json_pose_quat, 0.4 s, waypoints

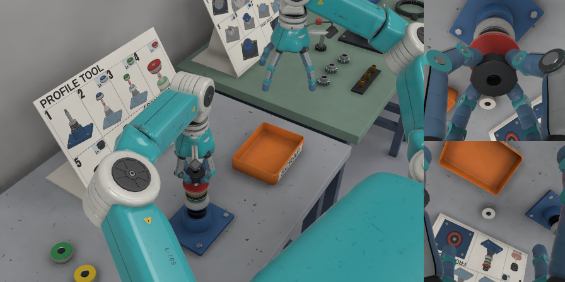R 456 -357 296, 0 0 -100, 0 100 0, 126, tips 0 -73 123, 72 0 123, 0 72 123, -72 0 123. L 460 -69 174, 0 -1 -100, -6 100 -1, 32, tips 0 22 123, 23 0 123, 0 -23 123, -23 0 123. Base. Camera -130 463 950, 54 -53 -65, -70 -71 0
{"right": {"position": [0.456, -0.357, 0.296], "rotation": [0.001, 0.000, -1.000, 0.000], "gripper": 0.126, "thumb": [0.000, -0.073, 0.123], "index": [0.072, 0.000, 0.123], "middle": [0.000, 0.072, 0.123], "ring": [-0.072, 0.000, 0.123]}, "left": {"position": [0.460, -0.069, 0.174], "rotation": [0.002, 0.032, -0.999, 0.003], "gripper": 0.032, "thumb": [0.000, 0.022, 0.123], "index": [0.023, 0.000, 0.123], "middle": [0.000, -0.023, 0.123], "ring": [-0.023, 0.000, 0.123]}, "base": [0.000, 0.000, 0.000]}

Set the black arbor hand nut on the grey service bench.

{"right": {"rotation": [0.000, 0.000, -1.000, 0.000]}, "left": {"position": [0.458, -0.067, 0.192], "rotation": [0.002, 0.022, -1.000, 0.002], "gripper": 0.017, "thumb": [0.000, 0.003, 0.113], "index": [-0.004, 0.000, 0.107], "middle": [-0.001, 0.005, 0.107], "ring": [0.006, 0.000, 0.106]}}
